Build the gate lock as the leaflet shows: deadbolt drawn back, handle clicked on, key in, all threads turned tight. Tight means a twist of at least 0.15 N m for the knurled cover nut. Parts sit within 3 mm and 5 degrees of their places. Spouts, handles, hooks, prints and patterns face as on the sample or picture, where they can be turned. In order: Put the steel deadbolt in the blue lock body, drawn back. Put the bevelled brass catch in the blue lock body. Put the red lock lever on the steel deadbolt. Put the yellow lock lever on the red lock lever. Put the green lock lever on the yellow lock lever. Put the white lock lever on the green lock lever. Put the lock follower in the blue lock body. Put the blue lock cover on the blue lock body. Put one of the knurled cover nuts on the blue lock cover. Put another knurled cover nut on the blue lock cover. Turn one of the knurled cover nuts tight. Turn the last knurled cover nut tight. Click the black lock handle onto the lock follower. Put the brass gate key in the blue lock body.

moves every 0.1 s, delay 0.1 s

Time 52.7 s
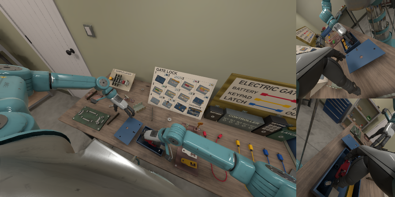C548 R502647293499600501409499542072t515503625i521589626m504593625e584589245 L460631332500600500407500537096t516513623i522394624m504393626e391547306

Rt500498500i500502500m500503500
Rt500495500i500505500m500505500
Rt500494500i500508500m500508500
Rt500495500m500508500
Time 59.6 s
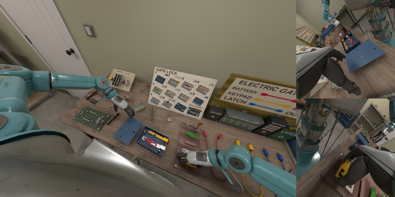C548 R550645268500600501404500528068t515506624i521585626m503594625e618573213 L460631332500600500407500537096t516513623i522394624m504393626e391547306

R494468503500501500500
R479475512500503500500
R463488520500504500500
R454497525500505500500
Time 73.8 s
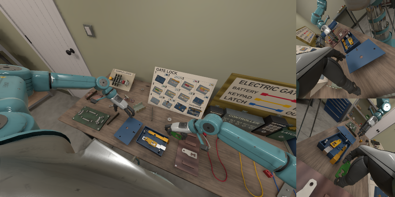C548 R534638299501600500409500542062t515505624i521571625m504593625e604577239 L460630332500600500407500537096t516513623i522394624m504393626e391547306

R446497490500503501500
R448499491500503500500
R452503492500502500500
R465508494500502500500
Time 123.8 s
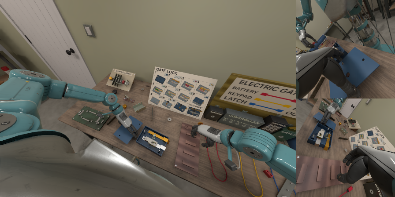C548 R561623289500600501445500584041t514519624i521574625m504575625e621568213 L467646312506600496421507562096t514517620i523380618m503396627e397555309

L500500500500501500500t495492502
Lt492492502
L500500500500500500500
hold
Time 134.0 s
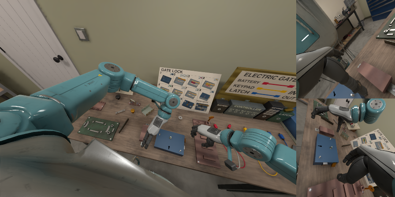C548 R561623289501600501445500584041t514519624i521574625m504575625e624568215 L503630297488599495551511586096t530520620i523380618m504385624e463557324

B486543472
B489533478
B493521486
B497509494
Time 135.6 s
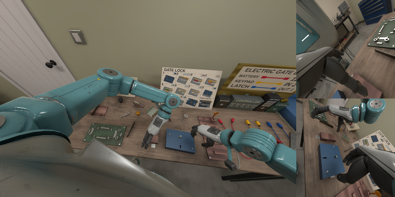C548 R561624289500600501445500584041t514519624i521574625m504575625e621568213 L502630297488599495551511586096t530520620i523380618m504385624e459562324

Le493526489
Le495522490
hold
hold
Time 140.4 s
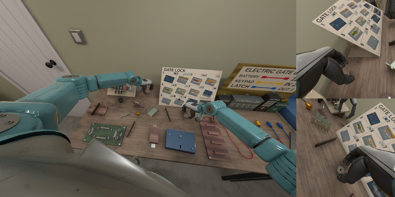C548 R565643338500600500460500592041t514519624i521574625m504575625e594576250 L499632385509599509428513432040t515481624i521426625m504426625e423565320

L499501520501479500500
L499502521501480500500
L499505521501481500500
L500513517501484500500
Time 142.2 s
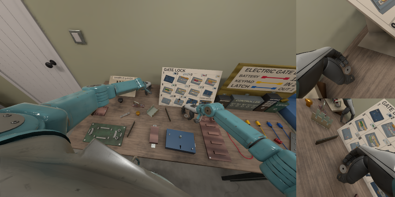C548 R565648339500600500460500592041t514519624i521574625m504575625e591578250 L498648398505599513463514408040t515481624i521426625m504426625e443576318

hold
L500502500
hold
L500502501498500501500t499500500
L500502502496500502500
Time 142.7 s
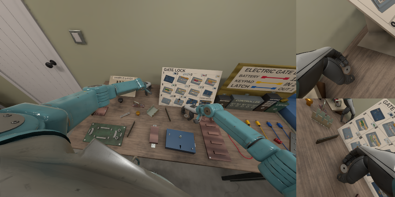C548 R565648339500600500460500592041t514519624i521574625m504575625e591578251 L498648398505599513463514408040t515481624i521426625m504426625e443576318

L500501503494500503500
L500501503494500502500
L500500502496500501500
hold
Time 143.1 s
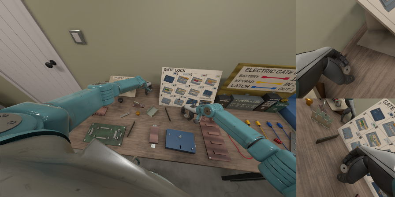C548 R565648339500600500460500592041t514519624i521574625m504575625e591578250 L498649399502600505463505407040t515481624i521426625m504426625e449574319

hold
hold
Rt501505500i500496500m500495500 Lt500495500i500504500m500504500
hold
Rm500495500 Lm500504500
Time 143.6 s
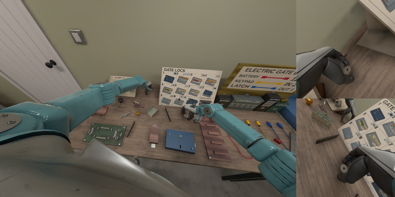C548 R565648339500600500460500592037t515521624i521573625m504573625e591578251 L498649399502600504463505407037t515479624i521428625m504427625e450574319

Rt500503500i500496500m500495500 Lt500496500i500504500m500504500
Rt500503500i500496500m500495500 Lt500497500m500504500
Rm500495500 Lt500496500i500504500m500504500
Rt500503500i500496500m500495500 Lt500496500i500504500m500504500
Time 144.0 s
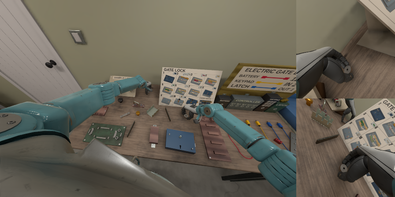C548 R565648339500600500460500592027t515525624i521568625m504566625e591578251 L498649399502600504463505407028t515475624i521432625m504432625e450574319

Rt500503500i500496500m500495500 Lt500496500i500504500m500504500
Rm500495500 Lt500496500i500504500m500504500
Rt500498500i500496500m500501500 Lt500501500i500499500m500505500
Rt500504499i500498499m500499499 Lt501492498i500504499m500502499
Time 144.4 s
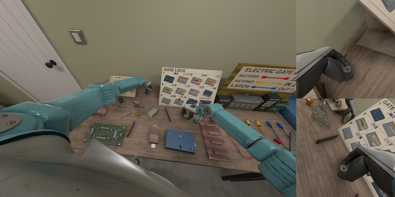C548 R565648339500600500460500592022t515526624i521564625m504562626e591578251 L498649399502600504463505407022t515473625i521435625m504436625e450574319

Rt501513497i500494498m500496498 Lt502483495i500509497m500504498
Rt502522494i499490496m500493497 Lt501481495i500510497
Rt501516496i499492498m500494498 Lt501484495
R500496500i499491497 L501497500t501484495i499510497m501506498
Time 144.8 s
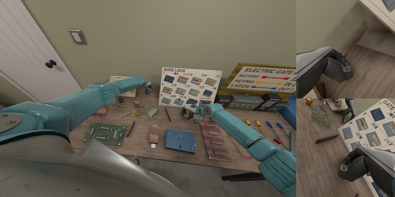C548 R565648339500600500460500592019t516528624i521564625m504562625e591578250 L498649399502600504463505407019t515470624i522436625m504436625e450574319

R500490500i500490497m501494498 L501490500
R499482496500498500500 L500480499t501484495i499511497e484489506
R498476488500493500500 L500470497e477485507
R498478479500488500500 L502469486t501482494i499512496m500507497e470488504
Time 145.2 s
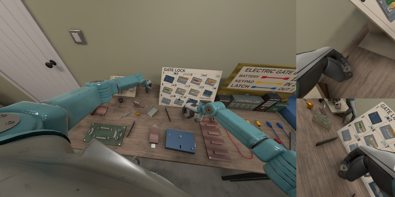C548 R565643337500600500458500591020t516528624i521563625m504562625e593577250 L498643398502600504463505407019t515470624i521436625m504436625e446572320

R497486471500485501500t501516496e524494483 L505478468500501500500m500508497
R496493466500483501500t501518494i499489496m500493497e522496481 L507489454499502500500t502480494i499513496
R495496465500481500500t501521493i499487496m500492497 L508496447499503500500t502478493i499514496m500508497
R495496465499481500500t502522493i499486496 L510498446500503500500
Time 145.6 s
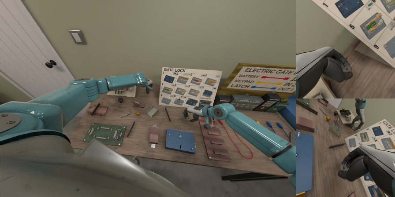C548 R563638326500600501439499579019t515528624i521563625m504562625e603575243 L500635385502600504462505408019t515470624i521436625m504436625e433570321

R495497465499481500500t502521493 L512499446500503500500
R495496466499481501500i499486495 L516498447499504500500i499514495
R496496466499481501500 L519498448499505500500
R496495466500482500500 L521498449499505500500
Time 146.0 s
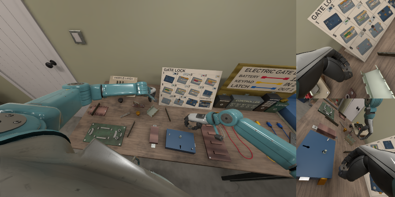C548 R561636311500600500420500560019t515529624i521563625m504561625e608574235 L506635363502600505457505410019t515470624i521436625m503436625e425573317

R495496466500482500500 L522498449499505500500e508508498
R495496466499482500500 L522498450499505501500e511508498
R495496465499481500500 L523498450500505500500e515511497
R496496466499481500500 L523498450500504500500e517513496
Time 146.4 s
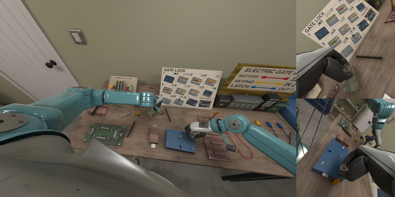C548 R560635297500600500407500537019t515529624i521563625m504561625e613573229 L515634342502600504451504413019t515470624i521436625m503436625e428576316

R496497466499482500500 L522498450500505500500
R496499472500485500500 L521497450499505500500
R497503480500489501500 L520498449499505500500
R499504489499494501500 L519498451500504500500
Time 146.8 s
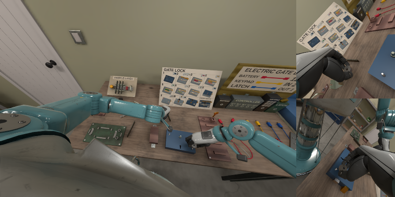C548 R558634284500600501401500514019t515529624i521563625m504561625e616572223 L524633321503600504445505416019t515470624i521436625m503436625e435582313

R499503496 L517500454500503500500e525513491
L513502464500503500500
L507507477
L503508489
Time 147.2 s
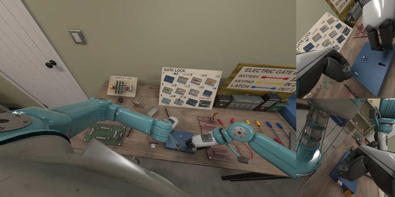C548 R557635282500600500401500511019t515529624i521563625m504561625e616572223 L530633304503600504442505419019t515470624i521436625m503436625e445588310

L501505497
hold
hold
hold
R501502501500500499500 L499502499499500498500
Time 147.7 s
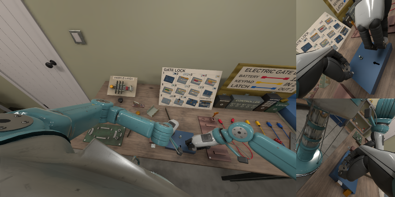C548 R557635282500600500401500511019t515529624i521563625m504561625e616572223 L530635302503600504441505419019t515470624i521436625m503436625e446589308

R501505502 L498505499498500496500
R500507501 L498506499498500496500
R500507500 L499506500
R500507500 L501507500
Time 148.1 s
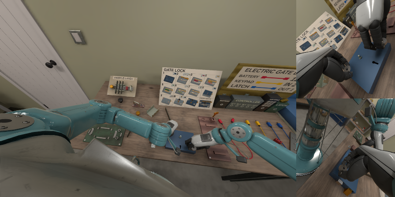C548 R558637283500600500401500511019t515529624i521563625m504561625e615573223 L530637302507600502442505419019t515470624i521436625m503436625e443590307

R500508500 L500508500
L500506499
R500502500
Lt501479492m501509496
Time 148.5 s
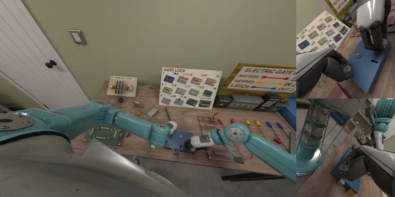C548 R558639283500600500401500511019t515529624i521563625m504561625e614574223 L530639302507600502442506419019t515469624i521436625m503436625e443591307

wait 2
Rt501511497i500493498m500496498 Lt500489497i500507498m501505499
Rt500501500i500499500m500499500 Lt500500501i500501500m500500501
Rt500499500i500501500m500501500 Lt500501500i500499500m500499500
Rt500499500i500502500m500502500 Lt500501500i500499500m499499500
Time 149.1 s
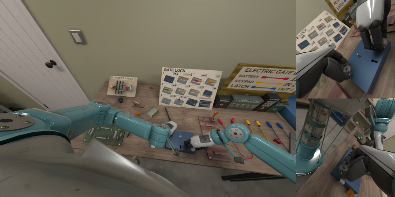C548 R558639283500600500401500511021t515527624i521564625m503562625e614574223 L530639302507600502442506419022t515471625i521435626m504434626e443591307

Rt500498500i500502500m500503500 Lt500502499i500498499m500498499
Rt500497500i500502500m500503500 Lt500503500i500498500m500498500
Rt500492500i500508500m500511500 Lt501508500i500492500m500492500
Rt500494500m501509500 Lm500493500
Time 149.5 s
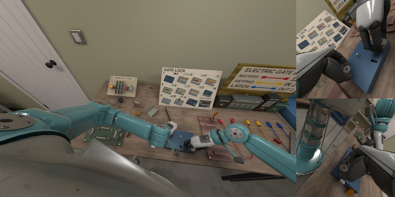C548 R558640283500600500401501511026t515525624i521567625m503565625e614574223 L530639302507600501442505419026t514473624i521433625m503432625e443591307

Rt500496500i500505500 Li500495500m501495500
hold
Lt500501500
hold
R498500505500495500500 L503500499500500501500
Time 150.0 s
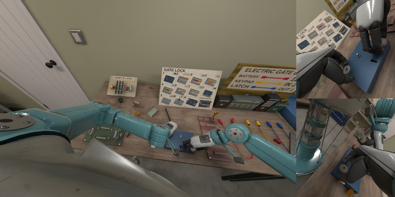C548 R558640283500600500401500511039t515520624i521573625m504574625e614574223 L530639302507600502442505419038t515479624i521426625m504426625e443591307

R495500514501488500500e491499522 L508500496499500503500
R489500518501482501500 L512502493499500504500
R481500514501481500500 L514506492499500505500
R484500503500485500500 L512510493499500505500
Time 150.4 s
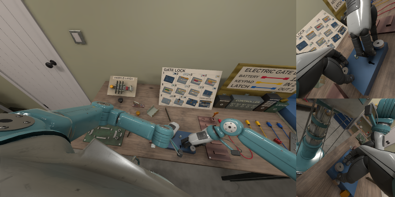C548 R555640287500600501400500496039t515520624i521573625m504574625e611574230 L533640300504600501442503419039t515480624i521426625m504426625e447591306

R499500491500492500500 L506512496
R511500484500496500500 L501514497
R513501480500496500500
R505501478500494500500 Lt504499501
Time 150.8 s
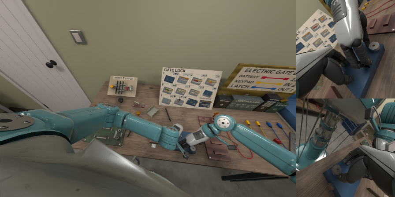C548 R554640285500600501402500480040t512519624i521573625m504574625e611575232 L537641299500600500441500419039t512481624i521427625m504427625e453592305

R495501478500493500500t504503500
R486500484499493501500t504505500 Lt506498501
R481500494499493501500t502507500
R481500505500493500500t500507500 Lt507498501i501499501
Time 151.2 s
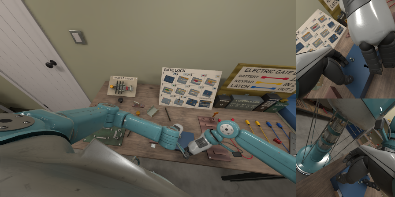C548 R552640277500600501404500471042t517517625i521573625m504574625e611575231 L536641299500600500441500419039t512480624i521427625m504427625e453592305

R486499515500493500500t498506500 Lt508499501
R496499520500493500500 Li501499501
R507500520500493500500t495500500 Lt509499501
R516501514500493500500t495497500 L498514498500500501500
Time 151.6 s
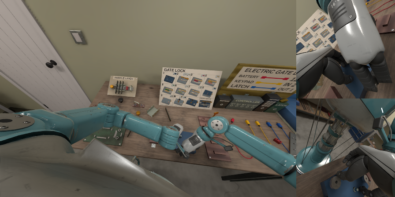C548 R547640281500600501407500463032t519526624i521573625m504574625e607576236 L537641299500600500441500419039t512480624i521427625m504426625e453592305

R522501505500493500500t496493500e503493503 Lt509498500i500498500m499500500
R522501494500493500500t499491501e508493496 Lt510499500
R518501484500493500500t502491501
R508501479500493500500t506494501
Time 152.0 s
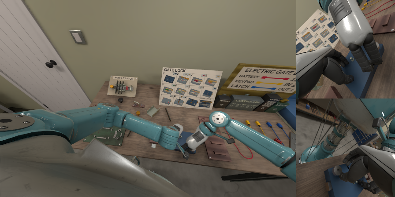C548 R554639283500600501412500453036t508523624i521573625m504574625e607574238 L537641299500600500441500419039t513480624i522427625m504427625e453592305

R496501478499494500500t508500500 L498514498t508499501m500499501
R487501484499494500500t507504500 Lm501499501
R481500493499493500500t504508499 Lt505499501
R482500505500492500500t501509499 Lt503500501
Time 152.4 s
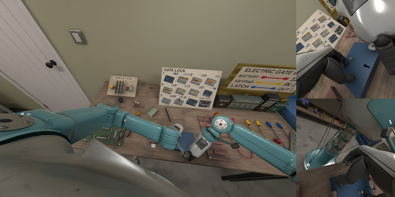C548 R554640276500600501416500445046t517512625i521573625m504574625e609574235 L536641299500600500441500419038t519479624i521427625m503427625e453592305

R486500515500493501500t497508499 Lt502500501
R496500520500493501500t494504500 Lt501501501
R507500520500493500500t492499501 Lt500501500i500499501
R517501515501493500500t494495501 Lt499502500
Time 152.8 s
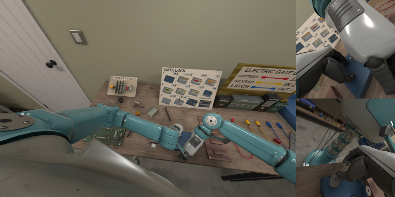C548 R548640279499600500422499437032t520527623i521573625m504574625e604575242 L537641299500600500441500419037t519478625i521426625m504426625e453592305

R523501506501493500500t496491502 Lt498502500
R522501495500493500500t500490502 Lt498502500
R518501485499493499500t504492501 Lt497502500i501499500
R508501479499493500500t507497501
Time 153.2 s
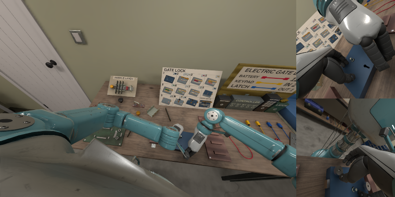C548 R555639282499600501429500429039t508520624i521573625m504574625e604574243 L537641299501600500441501419038t519479624i521427626m504427625e453592305

R497501479500493500500t508502500e507498493 Lt496501500
R487501485500493500500t506507500 Lm500498500
R481500494500493500500t502509499 Lt496501501i500498501
R481500505499493500500t499510499 Lt496501501
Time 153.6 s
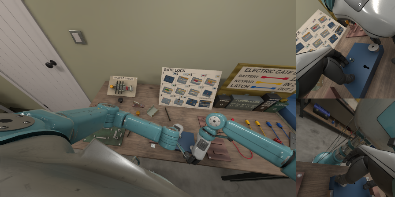C548 R555640274500600501437501423046t519512625i521573625m504574625e606573240 L537641299501600500441501419038t517480624i521427625m504427625e453593305

R485500515500493501500t494508499 Lt496502501
R495500521500493501500t492503500 Lt496502500
R507500521500493500500t492498500 Lm500501500
R518501518500494500500t493494501 Lt495503500i501500500
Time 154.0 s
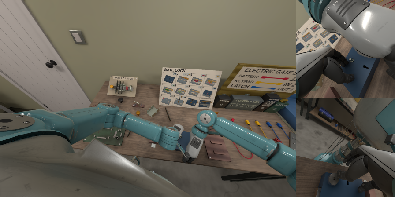C548 R550639278499600500444500417031t519527623i521573625m504574625e601574246 L537641299501600500441501419038t516478624i521426626m504425625e453593305

R525502513t497491501 Lt495503501
R524503508t501491501
Rt504494501 Lt495503501
Rt503498501 Lt495504500
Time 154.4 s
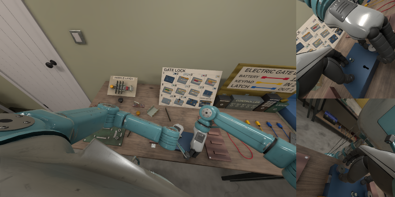C548 R557640283499600500449499414037t511521624i521573625m504574625e600572248 L537641298501600500441501419038t516479624i521426626m504426625e453593305

R500500502t503500500
hold
Rt501504500i500498500m500497500
R500500501500501500500t501505500i500496500m500495500 Lt496504501
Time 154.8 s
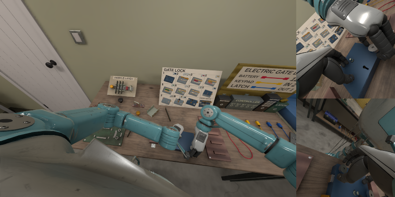C548 R558640283499600500449500414039t515519624i521573625m504574625e600572248 L537641299501600500441501419038t515479624i522426626m504427625e453593305

R500500501500503500500i500496500m500495500 Li500500499
R500501501500504500500t500504500i500496500m500495500
R500501500500504500500t500504500i500496500m500495500
R500501500500503500500t500504500i500496500m500495500 Lt496505500
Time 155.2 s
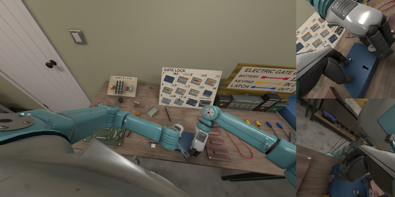C548 R558640283499600501446500416030t515524624i521569625m504568625e600572247 L537641298501600499441500419037t515479624i522426625m504427625e453593305

R500500501500503500500t500504500i500495500m500495500 Lt496506501i500500501
R500500501500504500500t500499500i500495500m500495500
R500500500500507500500t500499500i500495500m500499500
R500501500500523500500t500506499i500498499m500498499 L495514500
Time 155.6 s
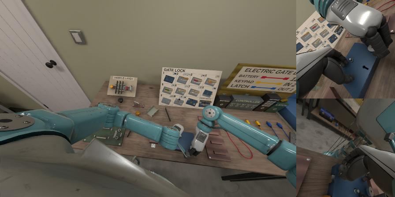C548 R558640283499600501442500419022t515527625i521564625m504564626e601572246 L537641298501600499441500419037t515479624i521427625m504427625e453592305

R500501501499540500500t501517496i499492497m500495497e521502472 Lt497507500i499500500
R501501501499550500500t502525492i499487495m500492496 Lm500499501
R500501500500552500500t503524492i499486495m500491496 Li499499500
R499500500500552500500t503525491i499484494m500489496
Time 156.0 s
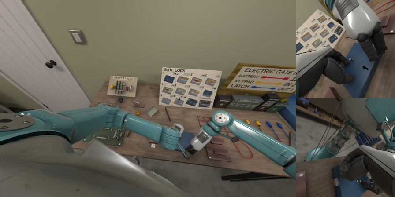C548 R558640283500600500411500455019t515529624i521562625m504564625e608573237 L537641298501600499441500419037t514480624i521428625m504427625e453592305

R499500500500549501500
R499500501500532501500t505525491m501489496e511497476 Lt498506501i500498501
Rt507525491
Lm500498501
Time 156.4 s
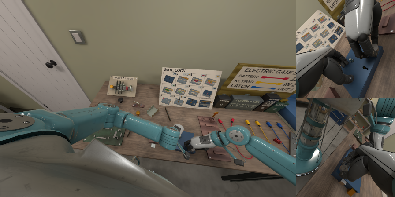C548 R558640283500600501401499517018t510529624i521561624m503564625e615574222 L537641299501600500441500419038t514480624i521427625m504427625e453593305

Rt510525491i499486495
R500500502500500501500 Lt498507501
Li501497500
Lt499507501
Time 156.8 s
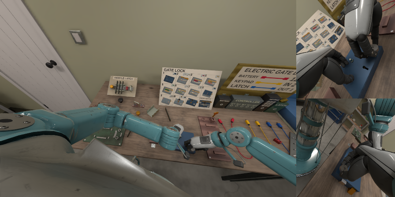C548 R558640283499600501402499518018t511529624i522561625m504564626e616574222 L537641299501600500441501419037t514480624i521427626m504427625e453593305

R500500501499512500500t511533486i498481492m501486494
R499501501499533499500t511535484i498479490m501485493e505504477 Lm500497501
R499500501500537500500e503509472
R499500501500522501500t512535484 Le498501500
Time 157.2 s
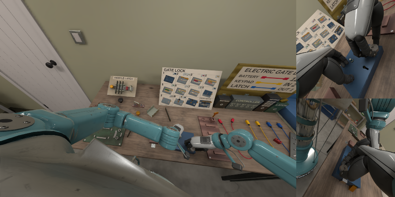C548 R558640283500600500407500538017t511530624i523560624m504564625e617574217 L537641298501600500441500419038t515480624i521426625m504427625e453592305

hold
Rt515535484m500484493 Lm499497501
Li500498501
R500500501500502500500t516535483 Lt499508502
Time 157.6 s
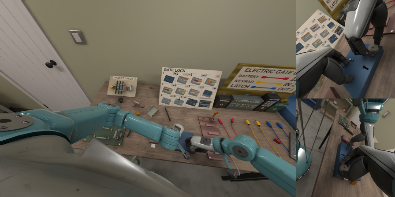C548 R557640283499600501416499554016t509530623i525559624m505564625e617576213 L537641298501600500441500419038t515479624i521426625m504427625e453592305

R499500501499512500500
R499500501499521500500t517535483i494480491
R499500501500517500500
hold
